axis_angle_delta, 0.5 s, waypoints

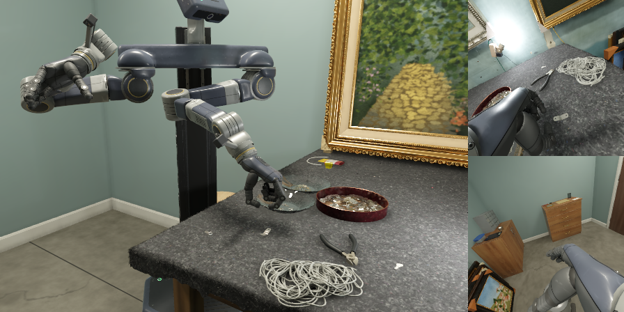R 452 -353 334, 74 20 -64, 26 -97 0, 96, tips 15 -12 123, 21 106 124, 4 106 125, -13 107 122, -28 104 102. L 530 111 52, 20 -7 -98, -57 -82 -6, 10, tips 18 -29 106, 18 -65 108, 6 -43 74, -10 -40 66, -21 -39 60. Camera 1298 -120 392, -95 19 -24, 20 98 0

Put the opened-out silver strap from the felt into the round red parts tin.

right position: 0.0 0.0 0.0; rotation: -0.65 -0.74 -0.20 0.1
left position: 2.5 -0.1 -5.9; rotation: 0.12 0.72 -0.69 10.2; gripper: 1.0; thumb: 0.0 0.0 0.0; index: 0.0 0.1 0.0; middle: 0.0 0.0 0.0; ring: 0.0 0.0 0.0; little: 0.0 0.0 0.0
